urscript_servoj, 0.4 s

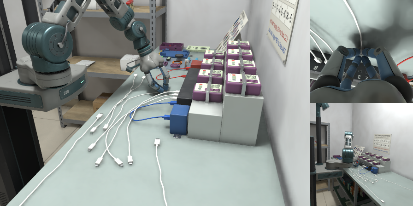R joints 35 -105 38 108 26 22 -8, 469 255 829, 44 2 -90, 36 91 20, 11, tips 0 -17 158, 16 0 158, 0 13 158, -12 0 158. Torso joints 575. Base. Camera 743 -795 1276, -26 86 -44, 96 28 -1
servoj([0.6084, -1.8357, 0.6591, 1.8780, 0.4547, 0.3771, -0.1478])
rq_move(238)
set_thumb([0.000, -0.017, 0.158])
set_index([0.016, 0.000, 0.158])
set_middle([0.000, 0.013, 0.158])
set_ring([-0.012, 0.000, 0.158])
set_torso([0.575])
set_base([0.000, 0.000, 0.0000])

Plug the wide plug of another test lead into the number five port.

servoj([0.6086, -1.8353, 0.6600, 1.8783, 0.4545, 0.3761, -0.1477])
rq_move(255)
set_thumb([0.000, -0.013, 0.156])
set_index([0.011, 0.000, 0.155])
set_middle([0.000, 0.006, 0.155])
set_ring([-0.005, 0.000, 0.155])
set_base([0.000, 0.000, -0.0006])
